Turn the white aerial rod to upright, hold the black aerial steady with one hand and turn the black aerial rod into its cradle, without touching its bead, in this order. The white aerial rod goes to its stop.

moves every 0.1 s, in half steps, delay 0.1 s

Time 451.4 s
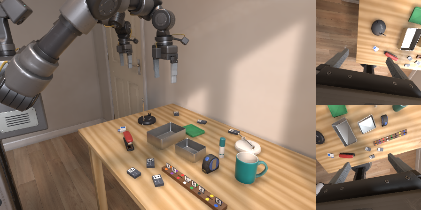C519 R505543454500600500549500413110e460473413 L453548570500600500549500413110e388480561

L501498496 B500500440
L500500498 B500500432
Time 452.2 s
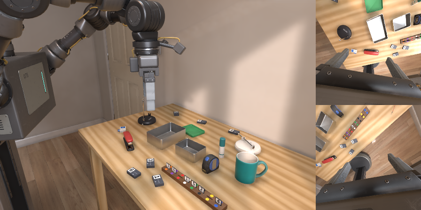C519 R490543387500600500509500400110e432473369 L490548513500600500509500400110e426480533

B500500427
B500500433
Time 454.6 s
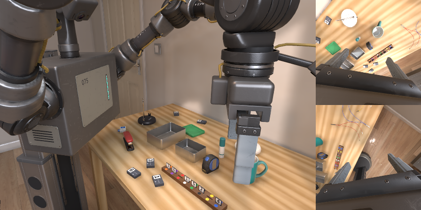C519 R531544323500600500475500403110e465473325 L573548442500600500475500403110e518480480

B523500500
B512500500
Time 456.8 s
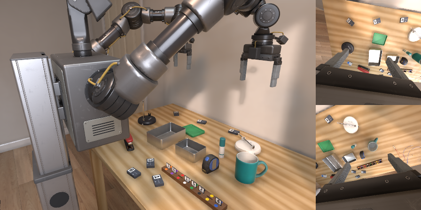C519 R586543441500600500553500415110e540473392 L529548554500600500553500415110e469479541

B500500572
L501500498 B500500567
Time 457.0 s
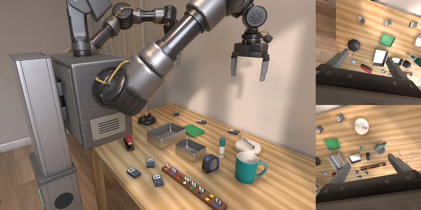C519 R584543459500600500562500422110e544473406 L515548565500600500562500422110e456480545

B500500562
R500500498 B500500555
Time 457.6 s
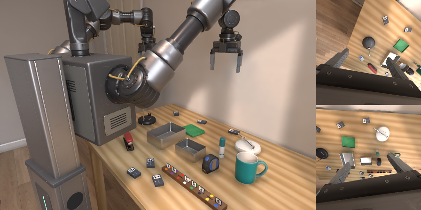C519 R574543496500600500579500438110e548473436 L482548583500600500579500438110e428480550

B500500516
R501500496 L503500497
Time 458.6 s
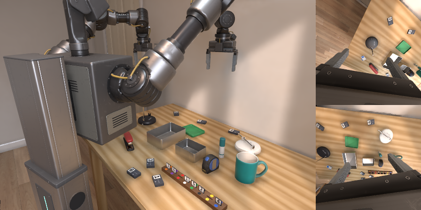C519 R572543501500600500581500441110e548473442 L477548585500600500581500441110e423480550

R525514494500484500460
R541536492500474500460
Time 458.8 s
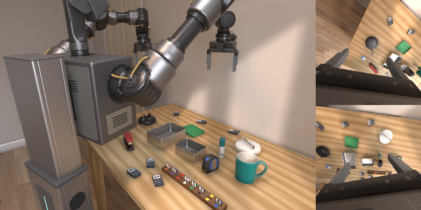C519 R573544501500600500583500444110e548473442 L477548585500600500581500441110e423480550

R551560491500470500460
R555582491500468500460
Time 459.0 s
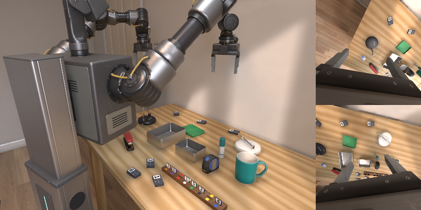C519 R578548500500600500588500452084e550475443 L477548585500600500581500441110e423480550

R555594489500470500460
R551598490500472500463e550564496
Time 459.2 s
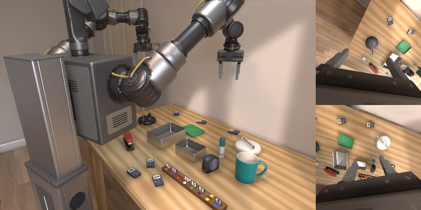C519 R583557499500600500592500462056e553479443 L477548585500600500581500441110e423480550

R547598491502474500500e552572495
R543600491502476500500e550578496
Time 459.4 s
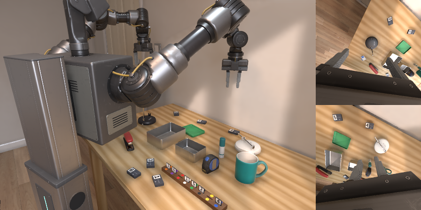C519 R588566498500600500596500471027e558485443 L477548585500600500581500441110e423480550

R541602492502476500500e543576500
R539604492500476500500e538578503
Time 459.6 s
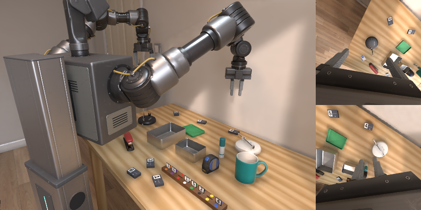C519 R592577497499600500598501479026e563492442 L477548585500600500581500441110e423480550

R539602492500476498500e534578504
R535602493500476498500e530582505
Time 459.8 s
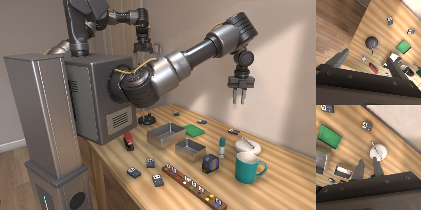C519 R596587497499600500599501487026e567500443 L477548585500600500581500441110e423480550

R533604494502474500500e526584506
R527600493502472500500e520578507
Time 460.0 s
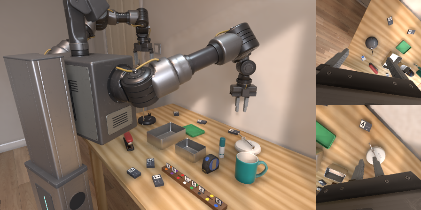C519 R600597496500600500600500496026e570508444 L477548585500600500581500441110e423480550

R523590494500474500500e514570507
R514568497500478500500e510558506
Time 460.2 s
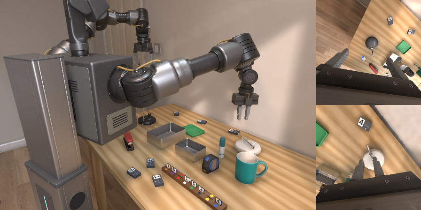C519 R603607495499600500600501506026e572516445 L477548585500600500581500441110e423480550

R506546499500484500500e505536503
R500524500501490498500
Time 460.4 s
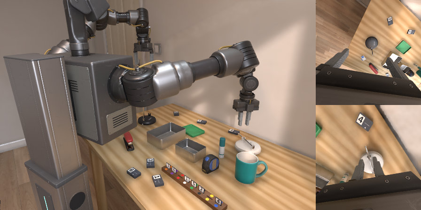C519 R604614495499600500599501513026e573523446 L477548585500600500581500441110e423480550

R500510500
hold
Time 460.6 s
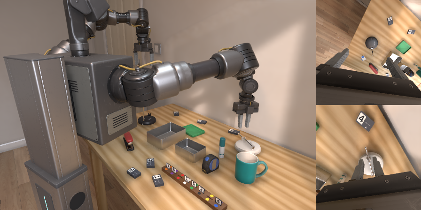C519 R604616495500600500599500516026e573525446 L477548585500600500581500441110e423480550

R500500500500500500500
hold
hold
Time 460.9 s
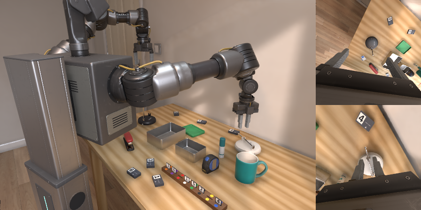C519 R604616495500600500599500516026e573525446 L477548585500600500581500441110e423480550

R498508500500500500489
R498518500
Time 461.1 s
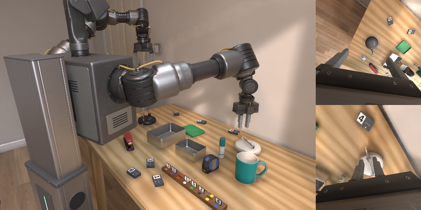C519 R604616495500600500599500516026e573525446 L477548585500600500581500441110e423480550

R498534500
R498544500e503540503
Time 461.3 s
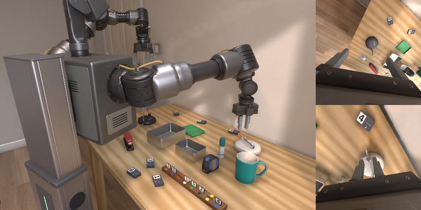C519 R604618495500600500599500516018e573526446 L477548585500600500581500441110e423480550

R496550501
R496550501
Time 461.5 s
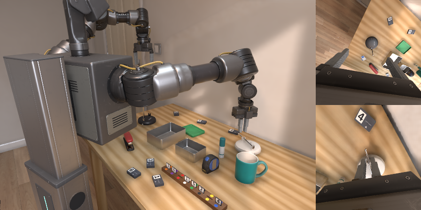C519 R604623495500600500599500516015e574529446 L477548585500600500581500441110e423480550

R498540500
R498528500
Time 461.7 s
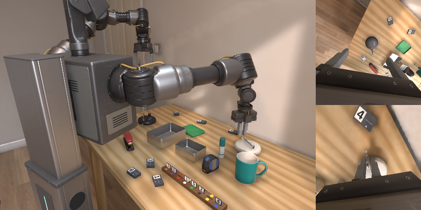C519 R603628495500600500599500516015e574533447 L477548585500600500581500441110e423480550

R498514500
hold
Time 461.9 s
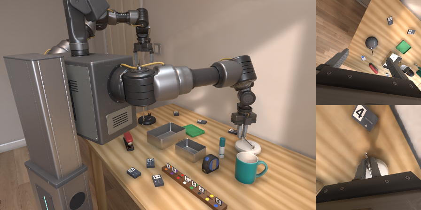C519 R603630495500600500599500516015e574535447 L477548585500600500581500441110e423480550

hold
hold
R500500500500500500497
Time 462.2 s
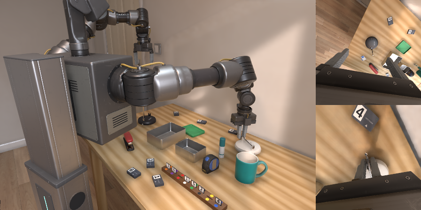C519 R603631495500600500599500516015e574536447 L477548585500600500581500441110e423480550

hold
hold
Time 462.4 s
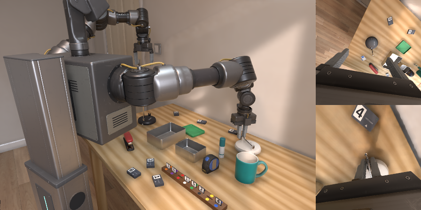C519 R603631495500600500599500516012e574536447 L477548585500600500581500441110e423480550

R500498500500500500497
hold
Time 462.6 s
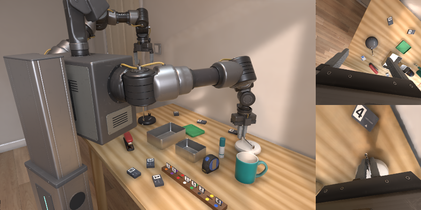C519 R603631495500600500599500516008e574536447 L477548585500600500581500441110e423480550

R500498500500500500497
hold
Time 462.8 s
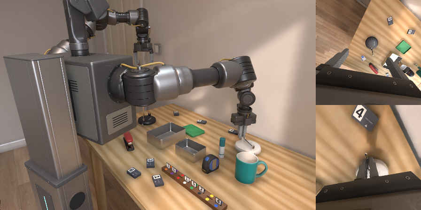C519 R603631495500600500599500516006e574536447 L477548585500600500581500441110e423480550

hold
R500496500502500501500
R500488500509498504500
